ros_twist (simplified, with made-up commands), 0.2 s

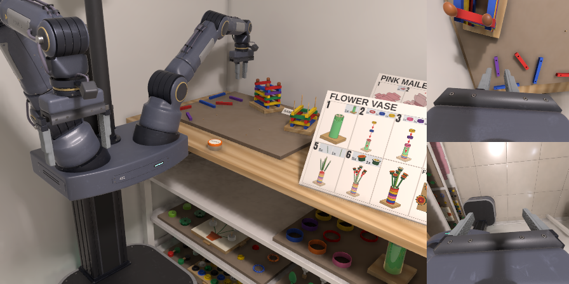R 427 -317 1089, 0 0 -100, 0 -100 0, 110. L -102 768 962, 0 0 -100, -20 -98 0, 28. Base. Camera 1147 -650 1426, -65 65 -39, 70 71 0

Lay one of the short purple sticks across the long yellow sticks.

right_twist: {linear: {x: -0.002, y: 0.000, z: 0.001}, angular: {x: 0.00, y: 0.00, z: 0.00}}
right_gripper: {position: 0.110}
left_twist: {linear: {x: -0.109, y: 0.016, z: -0.196}, angular: {x: -0.02, y: 0.00, z: 0.51}}
left_gripper: {position: 0.028}
cmd_vel: {linear: {x: 0.000, y: 0.000}, angular: {z: 0.00}}
